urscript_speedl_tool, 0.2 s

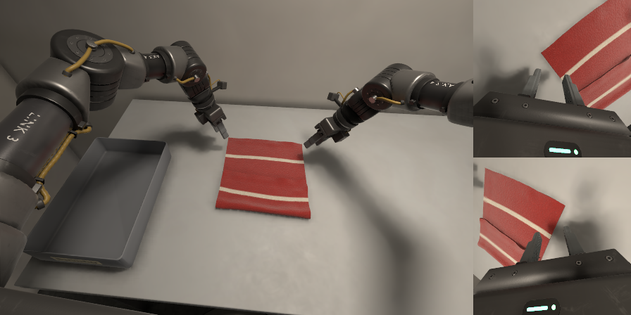R 256 546 524, -40 90 16, 82 28 50, 44. L -55 545 577, 33 95 1, 56 -18 -81, 44. Base. Head 8 50. Camera 620, 0 77 64, 100 0 0

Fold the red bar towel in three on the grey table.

speedl(in_tool([0.088, 0.022, 0.058, -0.29, -0.11, -0.31]), a=5) # right
rq_move(154) # right
speedl(in_tool([0.063, -0.031, 0.041, 0.22, 0.07, 0.00]), a=5) # left
rq_move(154) # left
set_base([0.000, 0.000, 0.00])
set_head([0.00, 0.00])
